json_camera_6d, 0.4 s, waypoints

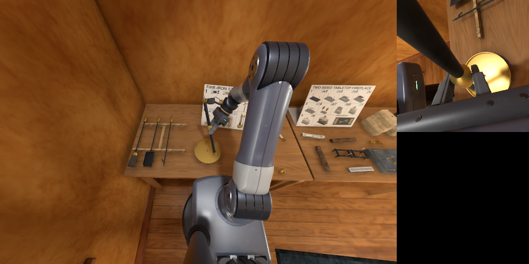R 63 -12 722, -54 72 43, -12 -57 81, 31. Base. Head 0 57. Camera 835, 0 -54 -84
{"arm": {"position": [0.063, -0.012, 0.722], "rotation": [-0.832, -0.386, -0.400, -0.125, -0.571, 0.811], "gripper": 0.031}, "base": [0.000, 0.000, 0.000], "head": [-0.002, 1.000]}

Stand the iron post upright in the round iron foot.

{"arm": {"position": [0.087, -0.002, 0.703], "rotation": [-0.669, -0.179, -0.721, -0.367, -0.764, 0.530], "gripper": 0.000}, "base": [0.000, 0.000, 0.000], "head": [-0.003, 1.000]}
